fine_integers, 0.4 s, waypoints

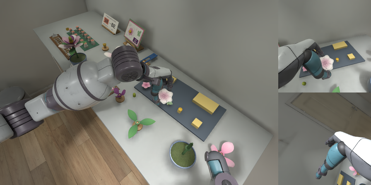R 706 39 1285, 70 71 7, 71 -71 2, 119, tips 21 -14 152, 30 130 154, 6 130 155. L 819 377 981, 15 -27 -95, -91 -42 -2, 46, tips 22 -12 153, 21 -103 155, 9 -54 87. Camera 557 100 1473, 28 54 -79, 89 -45 1
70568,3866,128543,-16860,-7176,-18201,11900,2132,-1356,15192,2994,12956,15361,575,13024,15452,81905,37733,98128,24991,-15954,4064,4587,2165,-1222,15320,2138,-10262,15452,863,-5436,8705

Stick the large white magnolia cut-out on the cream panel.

70567,3877,128553,-16871,-7165,-18211,11900,2125,-1353,15192,2996,12954,15362,572,13023,15453,72163,51163,98435,23872,-17208,3794,3083,2176,-1486,15318,2162,-9944,15449,861,-5437,8717
